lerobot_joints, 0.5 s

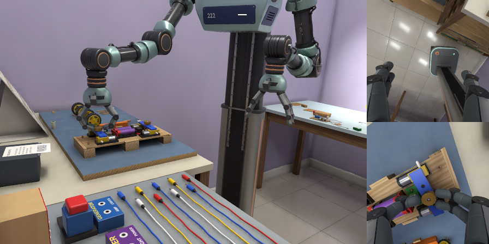R joints 40 -4 45 -3 -85 47, 611 -200 86, 0 -1 -100, 72 -70 0, 25, tips 0 -22 130, 12 21 131, -12 20 130. L joints -28 8 137 8 -108 96, 257 254 147, 0 0 -100, 0 -100 0, 126, tips 0 75 145, 12 -74 147, -12 -74 147. Torso joints 934. Base. Camera 1198 561 379, -79 -56 -27, -58 81 4
{"right_j1.pos": 39.8, "right_j2.pos": -3.9, "right_j3.pos": 45.5, "right_j4.pos": -3.4, "right_j5.pos": -85.3, "right_j6.pos": 47.1, "right_grip.pos": 20, "right_thumb_x.pos": 0.0, "right_thumb_y.pos": -21.9, "right_thumb_z.pos": 129.6, "right_index_x.pos": 11.5, "right_index_y.pos": 20.6, "right_index_z.pos": 130.6, "right_middle_x.pos": -11.5, "right_middle_y.pos": 20.4, "right_middle_z.pos": 130.4, "left_j1.pos": -28.0, "left_j2.pos": 8.2, "left_j3.pos": 137.0, "left_j4.pos": 7.5, "left_j5.pos": -108.4, "left_j6.pos": 96.1, "left_grip.pos": 100, "left_thumb_x.pos": 0.0, "left_thumb_y.pos": 75.1, "left_thumb_z.pos": 145.5, "left_index_x.pos": 11.5, "left_index_y.pos": -74.1, "left_index_z.pos": 146.5, "left_middle_x.pos": -11.5, "left_middle_y.pos": -74.0, "left_middle_z.pos": 146.6, "t1.pos": 934.4, "forward.pos": 0.0, "left.pos": 0.0, "turn_left.pos": 0.0}

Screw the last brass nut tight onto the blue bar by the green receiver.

{"right_j1.pos": 39.6, "right_j2.pos": -3.8, "right_j3.pos": 45.7, "right_j4.pos": -3.3, "right_j5.pos": -85.1, "right_j6.pos": -19.3, "right_grip.pos": 20, "right_thumb_x.pos": 0.0, "right_thumb_y.pos": -21.3, "right_thumb_z.pos": 129.3, "right_index_x.pos": 11.5, "right_index_y.pos": 20.1, "right_index_z.pos": 131.0, "right_middle_x.pos": -11.5, "right_middle_y.pos": 20.5, "right_middle_z.pos": 130.3, "left_j1.pos": -28.1, "left_j2.pos": 8.2, "left_j3.pos": 137.0, "left_j4.pos": 7.5, "left_j5.pos": -108.4, "left_j6.pos": 96.1, "left_grip.pos": 100, "left_thumb_x.pos": 0.0, "left_thumb_y.pos": 75.2, "left_thumb_z.pos": 145.4, "left_index_x.pos": 11.5, "left_index_y.pos": -74.1, "left_index_z.pos": 146.5, "left_middle_x.pos": -11.5, "left_middle_y.pos": -74.1, "left_middle_z.pos": 146.5, "t1.pos": 934.4, "forward.pos": 0.0, "left.pos": -0.1, "turn_left.pos": 0.0}
